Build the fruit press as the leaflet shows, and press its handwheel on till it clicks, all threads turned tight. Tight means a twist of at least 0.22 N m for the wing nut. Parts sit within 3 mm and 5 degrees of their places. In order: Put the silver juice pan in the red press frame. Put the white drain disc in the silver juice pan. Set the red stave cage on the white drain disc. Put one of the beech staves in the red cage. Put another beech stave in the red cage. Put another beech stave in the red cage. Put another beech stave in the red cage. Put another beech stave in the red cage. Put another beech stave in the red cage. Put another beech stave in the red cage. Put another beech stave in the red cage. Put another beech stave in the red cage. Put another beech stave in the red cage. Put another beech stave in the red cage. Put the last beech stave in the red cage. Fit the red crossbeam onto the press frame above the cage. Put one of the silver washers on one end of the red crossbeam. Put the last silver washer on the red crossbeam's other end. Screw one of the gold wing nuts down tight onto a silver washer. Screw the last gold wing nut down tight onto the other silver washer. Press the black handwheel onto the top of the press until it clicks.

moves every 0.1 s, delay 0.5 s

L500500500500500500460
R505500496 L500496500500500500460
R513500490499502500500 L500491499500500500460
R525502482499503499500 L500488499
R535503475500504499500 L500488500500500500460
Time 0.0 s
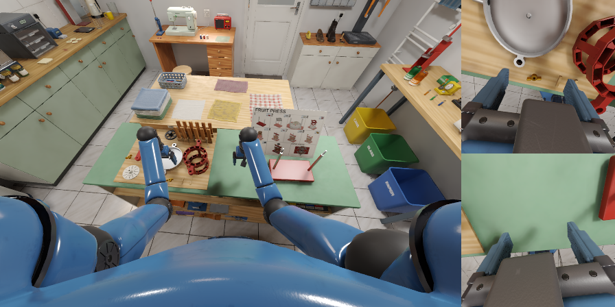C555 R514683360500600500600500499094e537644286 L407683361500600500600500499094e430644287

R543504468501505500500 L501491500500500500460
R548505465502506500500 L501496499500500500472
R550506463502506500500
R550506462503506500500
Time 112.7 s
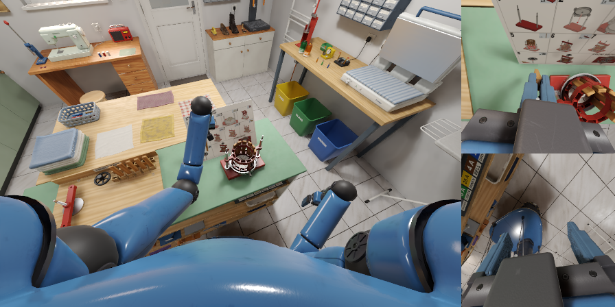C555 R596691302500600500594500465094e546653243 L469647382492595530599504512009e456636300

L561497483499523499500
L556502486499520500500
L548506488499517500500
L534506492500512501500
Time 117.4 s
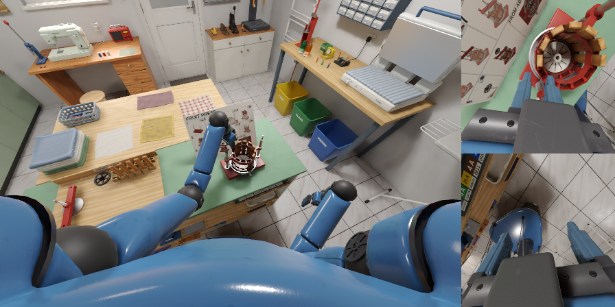C555 R596691302500600500594500465094e546653243 L490666380522596518566499425025e454638297

L446507502500505501500
L453505502500505501500
L466504501
L479502501500501500500
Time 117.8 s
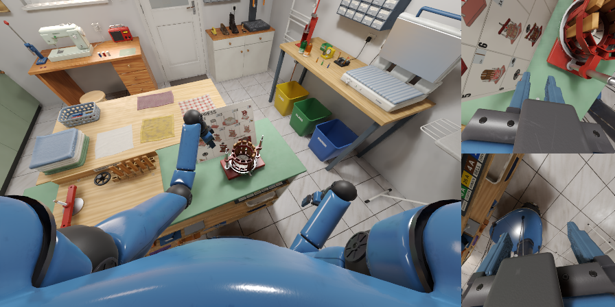C555 R596691302500600500594500465094e546653243 L463670382522596514558498419028e443639298

L490501500501501500500
hold
hold
hold
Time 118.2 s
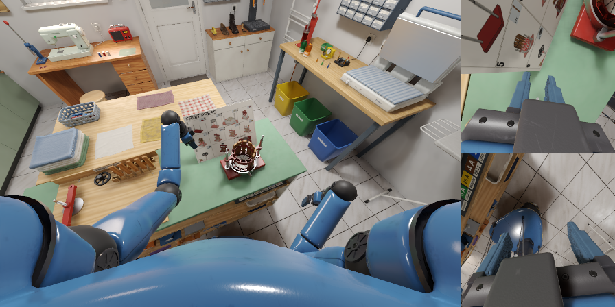C555 R596691302500600500594500465094e546653243 L440673383523597512552498415028e435637299

B498502500
B490507500
B479515500
L498498497500500500500 B470522500
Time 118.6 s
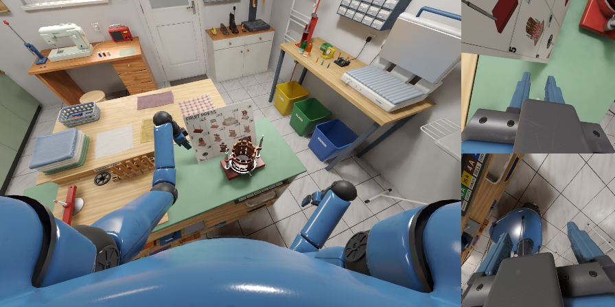C555 R596691302500600500594500465094e546653243 L436673383523596512551499414028e434637299

B465526500
B464526500
B468523500
B476517500
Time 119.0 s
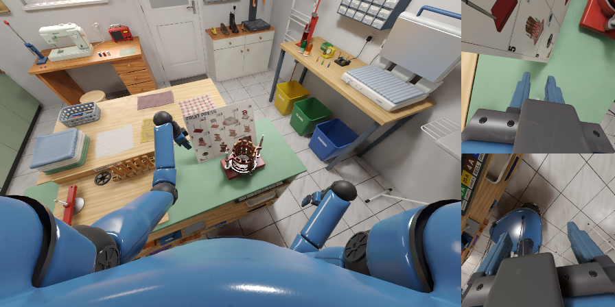C556 R595691301500600499594500465094e543653240 L436674382523597512551499414028e432637296

B488509500
hold
hold
hold
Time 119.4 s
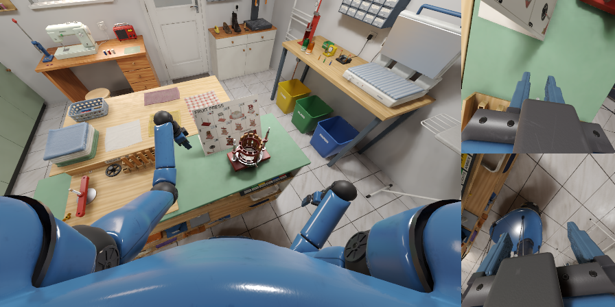C555 R596691302500600500594500465094e546653244 L437673383523597512551499414028e435637300

hold
hold
hold
hold
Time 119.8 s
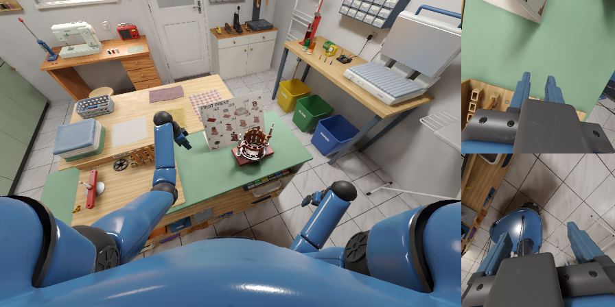C555 R596691302500600500594500465094e546653244 L437673383523597512551499414028e435637300

hold
hold
hold
L490498501500501500500
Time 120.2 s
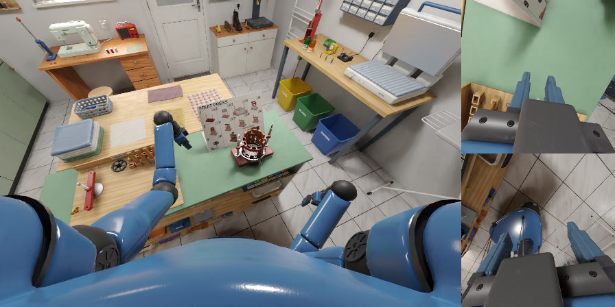C555 R596691302500600500594500465094e546653243 L436673383523597512551499414028e434637299

L479496502500502499500
L466495505501503498500
L454495508501504498500
L446494511502505498500
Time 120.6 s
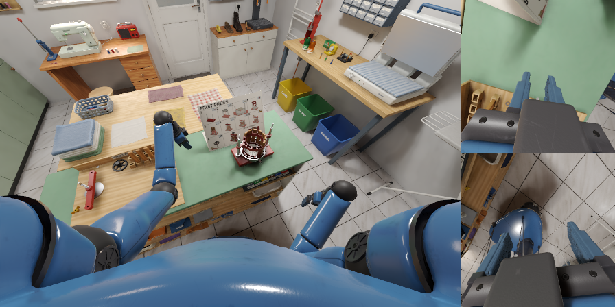C556 R596691302500600500594500465094e546653243 L436673383523597512551499414028e434637299

L443495512502506497500
L447499510502506497500
L455503507503505498500
L467505504502504499500
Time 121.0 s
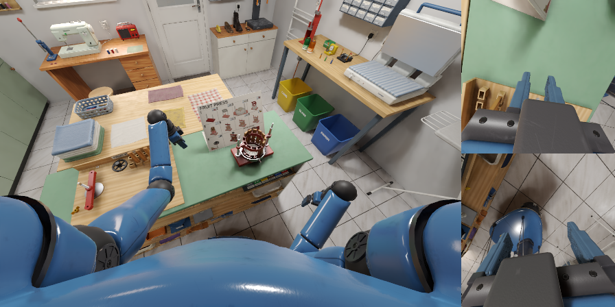C555 R596691302500600500594500465094e546653244 L425672385525596512548498412028e427634304

L479505502
L491503501501501500500
hold
hold
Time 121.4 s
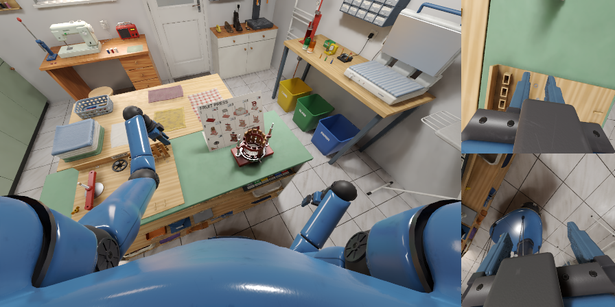C555 R596691302500600500594500465094e546653243 L402671389530594512540499408028e414624310

hold
hold
hold
hold
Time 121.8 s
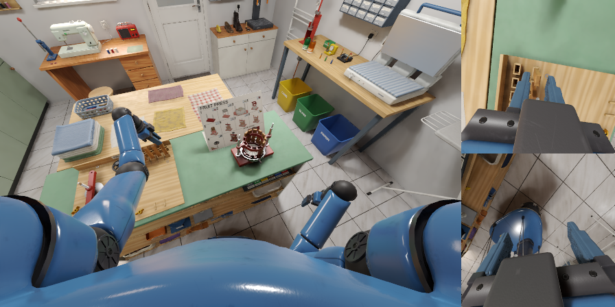C555 R596691302500600500594500465094e546653243 L394673390532594513537500407028e411621311

L499500499
hold
hold
hold
L500506499
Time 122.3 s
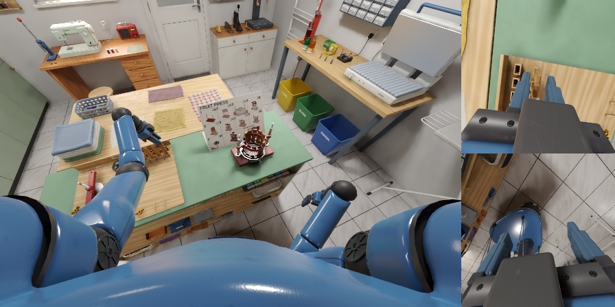C555 R596691302500600500594500465094e546653243 L394673391532594513537500407028e411621311

L500513499
L500515499
L500513499500500500472
L500508499
hold
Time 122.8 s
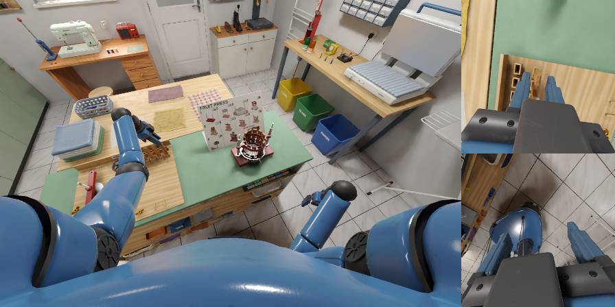C555 R596691302500600500594500465094e546653243 L394673390532594513537500407028e411621311

hold
hold
hold
L500498500
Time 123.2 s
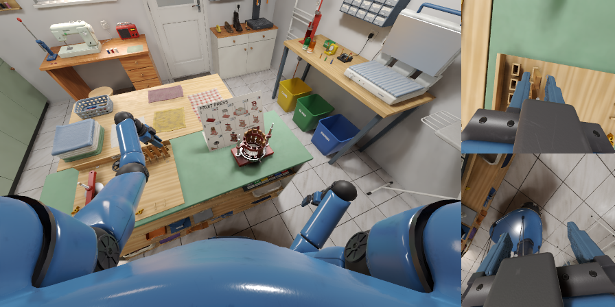C555 R596691302500600500594500465094e546653243 L394679390532594513537500407028e411621311

L500489500
L501479500
L503471500499500500500
L507467501
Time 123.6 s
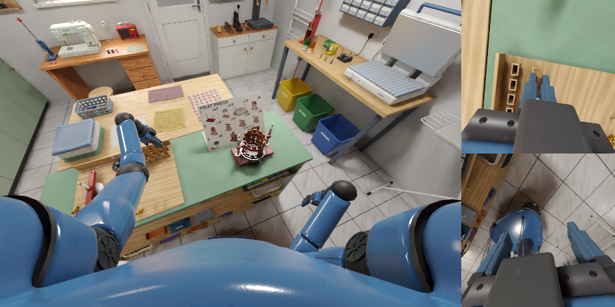C555 R596691302500600500594500465094e546653243 L394679390532594513537500407009e411621311

L518469504498500500500
L530475507497500500500
L543479510496500500500
L554480512496500500500
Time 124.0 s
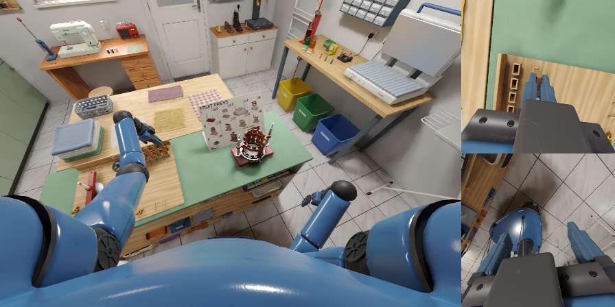C555 R596691302500600500594500465094e546653243 L394673390532594513537500407009e411621311

L560483512497501500500
L561485511498502500500
L561486509498501500500
L561486507499500501500
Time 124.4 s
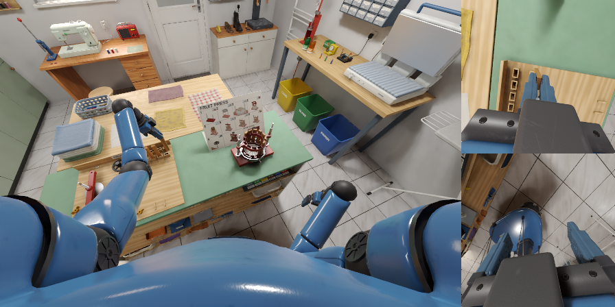C555 R596691302500600500594500465094e546653244 L402662392531594510537498407009e414621313

L561487505
L562487503500500501500
L562488502
L563488501501500500500
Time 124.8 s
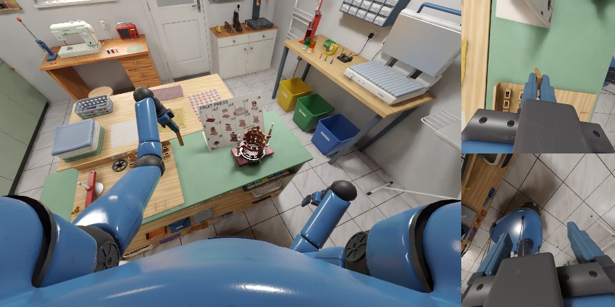C555 R596691302500600500594500465094e546653243 L430654397531595505536493407009e429619319

L562489499502499500500
L562490497503499500500
L562491496503499499500
L563492495504499498500
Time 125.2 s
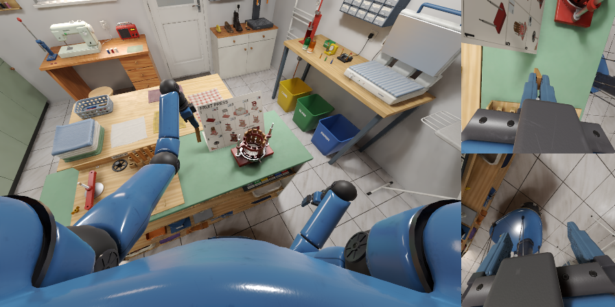C555 R596691302500600500594500465094e546653243 L457648399529596504536493407009e443617321

L563493493505499498500
L562494491505499498500
L561496485504499498500
L559499480502499498500
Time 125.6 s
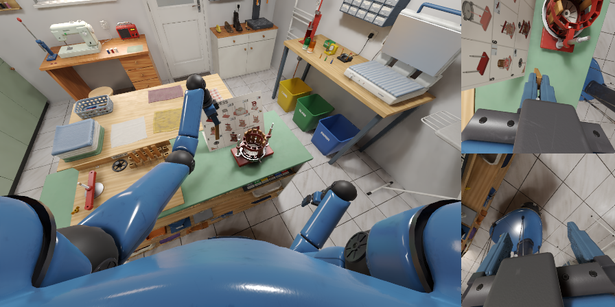C555 R596691302500600500594500465094e546653243 L485644398528596507537496407009e456616320

L552503477500499498500
L544505478499499499500
L531506483498500500500
L520505490
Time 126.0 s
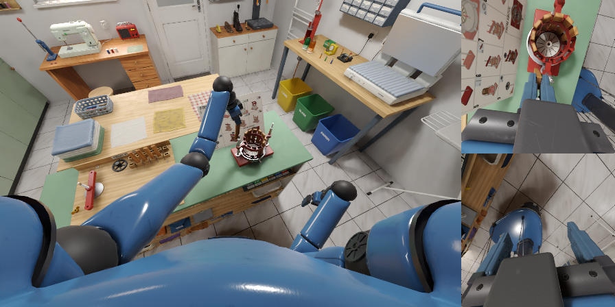C555 R596691302500600500594500465094e546653243 L512641395530594514539501408009e469616316

L509503496499500500500
hold
L499499500
hold
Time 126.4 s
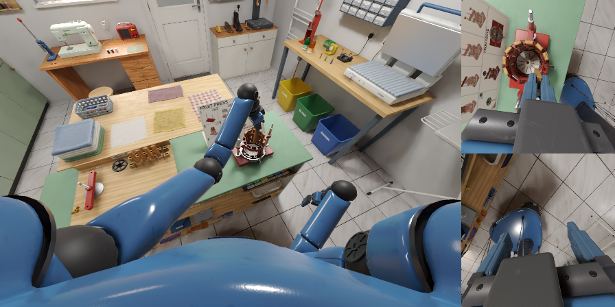C555 R596691302500600500594500465094e546653243 L534643385532594515540501408009e478616312

hold
hold
L499506499
L498513499
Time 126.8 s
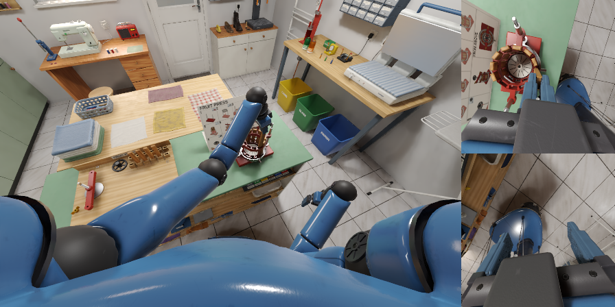C555 R596691302500600500594500465094e546653243 L538644384531594513540500408009e480616311

L498517499
L499519499
L500526499
L500531500
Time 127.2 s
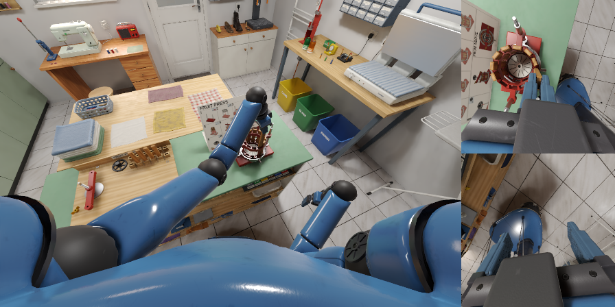C555 R596691302500600500594500465094e546653243 L537645383531594513540500408009e480616311

L500533500
L500532500
L500525500
L499519499
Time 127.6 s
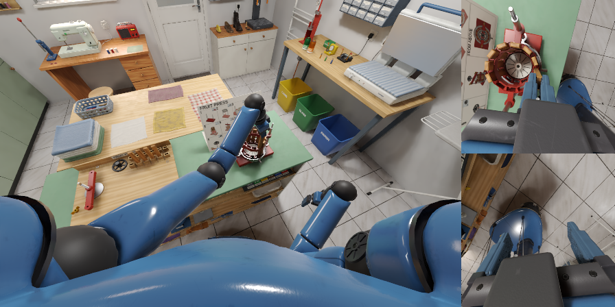C555 R596691302500600500594500465094e546653243 L537654383532594513540500408009e478619309

L499515499
L500513499500500500510
L500507500
hold
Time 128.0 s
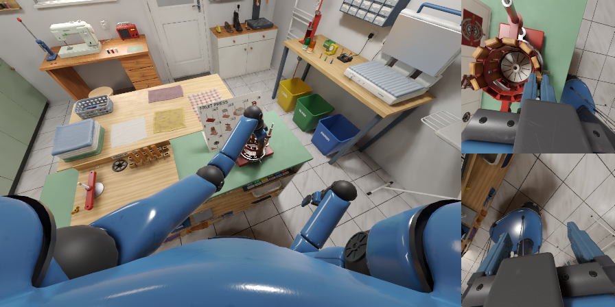C555 R596691302500600500594500465094e546653243 L537668383531594513540500408009e477621308

hold
hold
hold
hold
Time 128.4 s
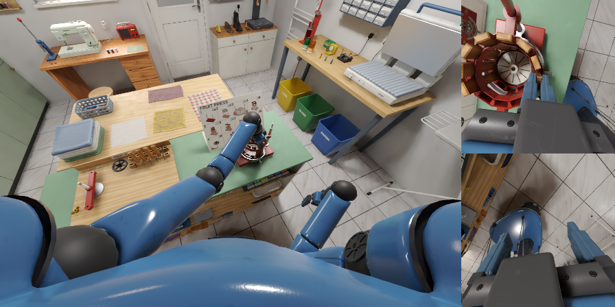C555 R596691302500600500594500465094e546653243 L537673383532594513540500408009e477622307

hold
hold
hold
L500490500
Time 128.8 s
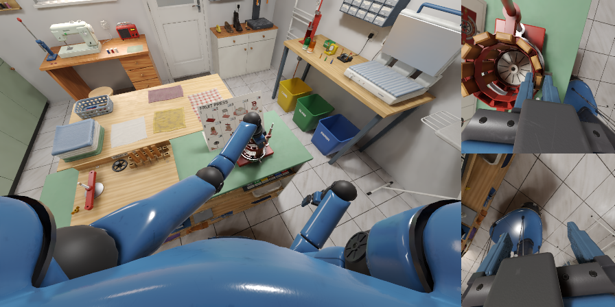C555 R596691302500600500594500465094e546653243 L537673383532594513540500408019e477622307

L499480500
L493477504
L486479509501500501500
L475478516
L463478522501500501503
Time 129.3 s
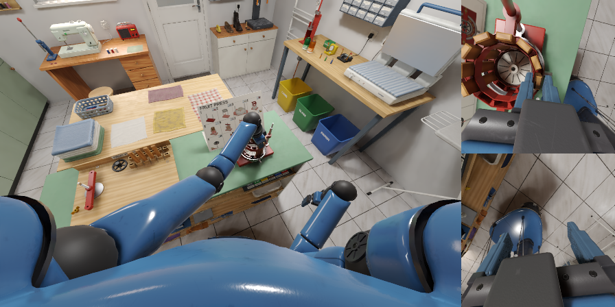C555 R596691302500600500594500465094e546653243 L537671383532594513540500408019e477622307

L452481526502500501500
L445484527
L439491520499500503500
L436498511497501505500
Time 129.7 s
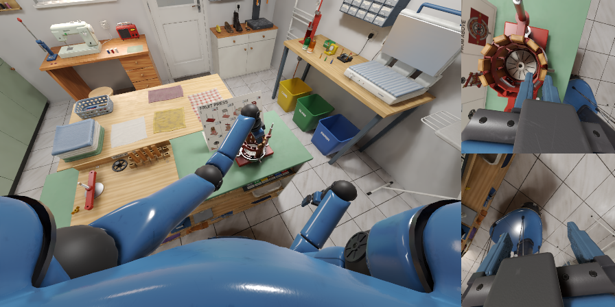C555 R596691302500600500594500465094e546653244 L533663386531594514540501408019e476621309

L435503504496501505500
L435506500495500505503
L435507498495500504500
L435507497495501503500
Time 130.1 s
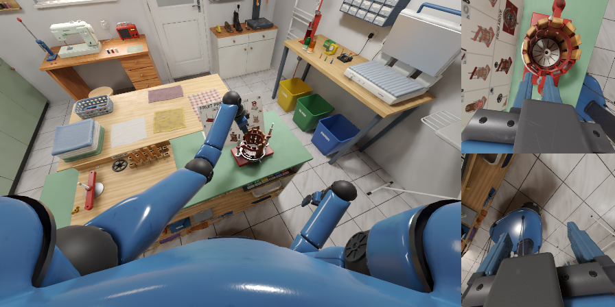C555 R596691302500600500594500465094e546653243 L507655398529595515540503408022e465619316

L434508496495501503500
L435508494495500503500
L435507494496499502500
L435507493498499502503
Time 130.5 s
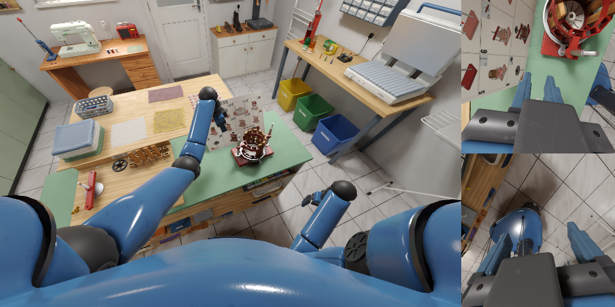C555 R596691302500600500594500465094e546653243 L482657399523597509539500408025e456620317

L436507492
L436507491499500501500
L435506490499499501500
L436506490500499501500
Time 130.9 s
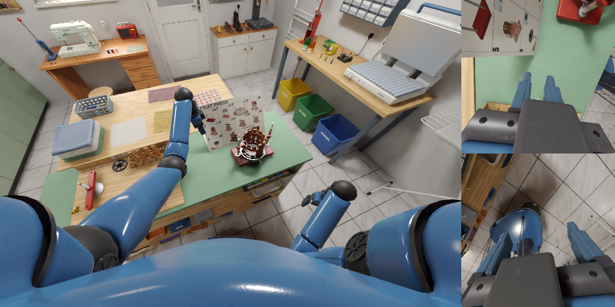C555 R596691302500600500594500465094e546653243 L450660397519598502539494408025e440621318

L437507489502500501500
L437508488503501502500
L441511487503501502500
L449515489503502501500
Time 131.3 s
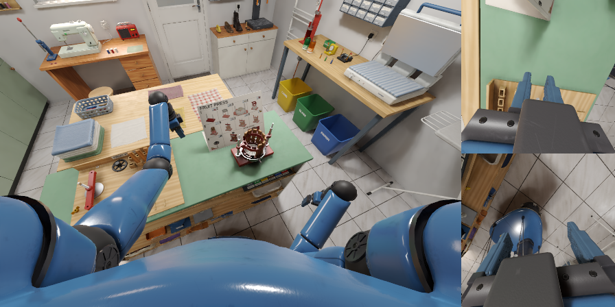C555 R596691302500600500594500465094e546653243 L421664393518598501539493408028e427622316

L465520493503502501500
L481523497
L493523499
L499518500
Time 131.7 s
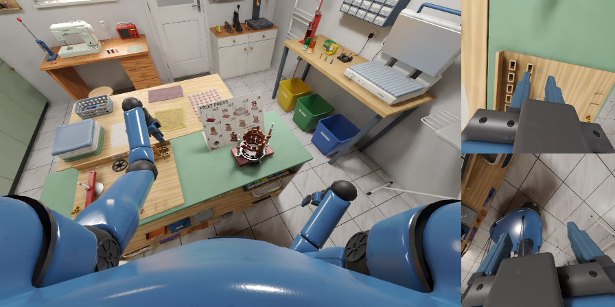C555 R596691302500600500594500465094e546653243 L394668388517599504539497408028e415621313

L501510500
hold
hold
hold
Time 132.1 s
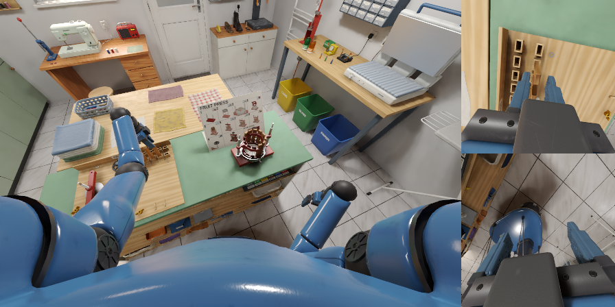C555 R596691302500600500594500465094e546653243 L384677386516598506537500407028e410621311

L500500500500500500472
hold
hold
hold
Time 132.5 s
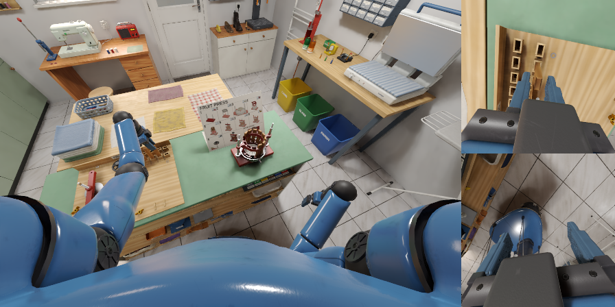C555 R596691302500600500594500465094e546653243 L384680386516599506537500407028e410621311

hold
hold
L500494499
L500484500
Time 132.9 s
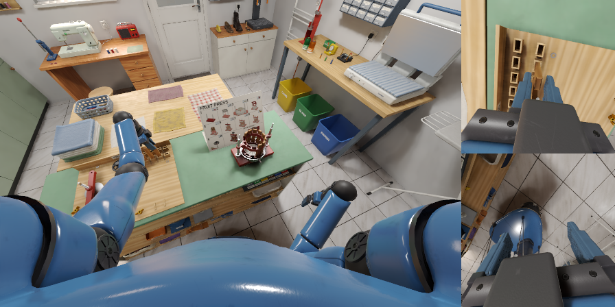C555 R596691302500600500594500465094e546653243 L384680386516599506537500407016e410621311

L502475501
L504468501
L512470503499501500500
L524476508498502499500
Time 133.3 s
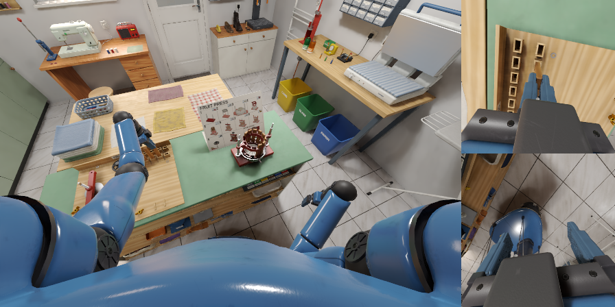C555 R596691302500600500594500465094e546653243 L384680386516599506537500407009e410621311

L538482512498503499500
L550487516498505500500
L559490517498507500500
L562492516499507499500
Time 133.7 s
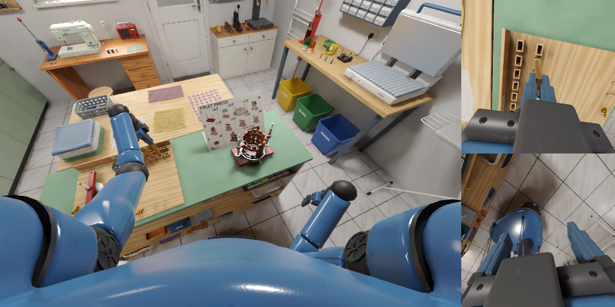C555 R596691302500600500594500465094e546653243 L386667387516599506537500407009e411620312

L563492515500507499500
L563491512500507500500
L563490509500506500500
L564490507500506500500
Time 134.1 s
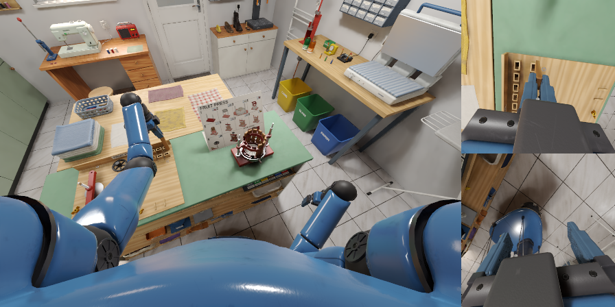C555 R596691302500600500594500465094e546653243 L407661393516599501530497405009e420618317

L564489505500507499500
L564488502501506499500
L564487500501506500500
L563486498501506500500
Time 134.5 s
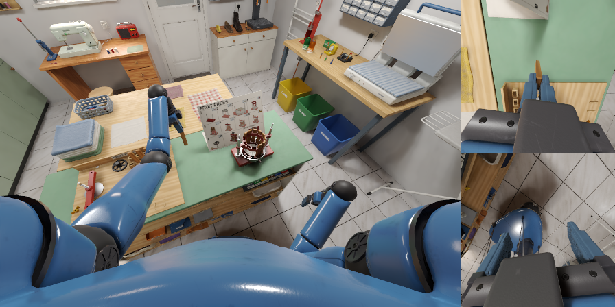C555 R596691302500600500594500465094e546653243 L434657398516599500520496402009e433617321

L563486496502506499500
L563485495503506498500
L563485493503506498500
L563486491503505498500
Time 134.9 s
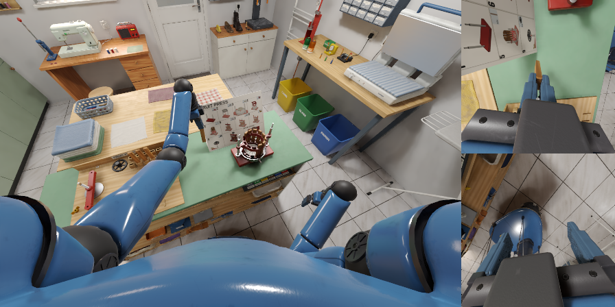C555 R596691302500600500594500465094e546653243 L463652400516599499510497401009e447614323

L562488487504505498500
L561490481503506498500
L556496476500505499500
L549502474498504501500
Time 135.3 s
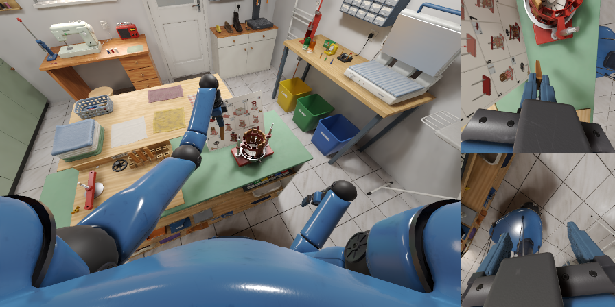C555 R596691302500600500594500465094e546653243 L491646397518598501501501400009e461611323

L538505477497504502500
L525505484498503502500
L513504491
L504502496499501500500
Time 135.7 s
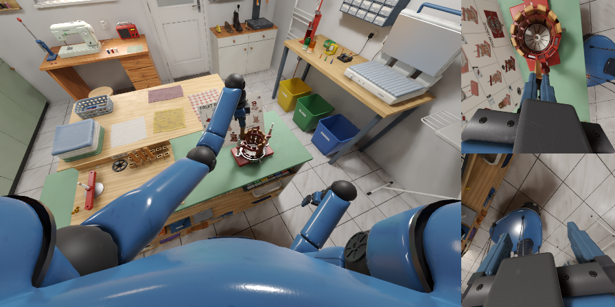C555 R596691302500600500594500465094e546653243 L517642390520598503493504400009e474610319

L500500499
hold
hold
L499506500
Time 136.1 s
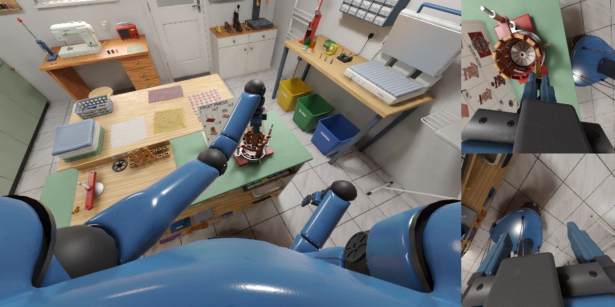C555 R596691302500600500594500465094e545653243 L529644382517599499489501401009e481609316

L498512501
L498516501500499499500
L498519500
L499526499
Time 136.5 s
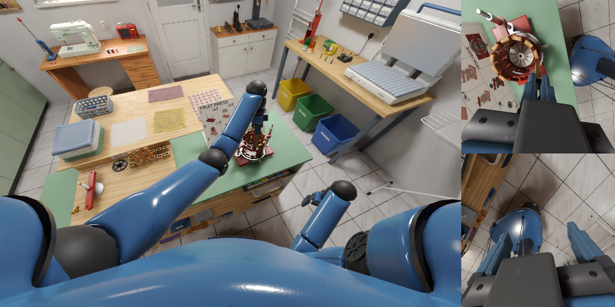C555 R596691302500600500594500465094e546653243 L530644382517599498489500401009e481608316

L500532500
L500533500
L500531500
L500525500
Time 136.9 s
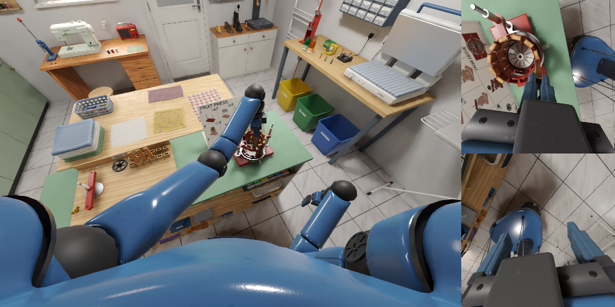C555 R596691302500600500594500465094e546653243 L529651382518598498489500401009e480611315

L500519500
L500515499
L500512499500500500510
L500506500
